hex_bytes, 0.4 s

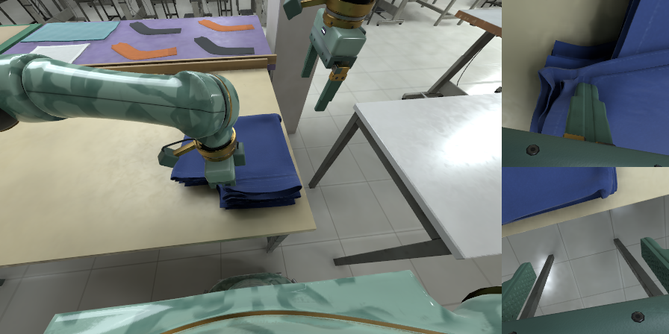R 142 222 358, -6 100 5, -9 -5 99, 110. L -52 352 189, 5 100 0, -10 1 100, 0. Base. Head -6 57. Camera 419, 0 84 54, 100 0 0

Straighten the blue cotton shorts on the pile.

8008008008008008000007F97CE8038627F37FEE84800800800800800
